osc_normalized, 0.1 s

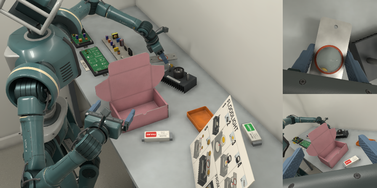R 348 -295 393, 23 97 -12, 96 -25 -12, 110. L 470 500 70, 42 11 -90, 29 -96 2, 58. Base. Camera 576 -1331 1267, -10 78 -61, 99 8 -7

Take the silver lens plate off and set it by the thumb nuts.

[0.000, 0.000, 0.000, 0.000, 0.000, 0.000, -1.00, -0.002, 0.004, -0.080, 0.000, 0.004, 0.009, 0.12, 0.000, 0.000, 0.000]
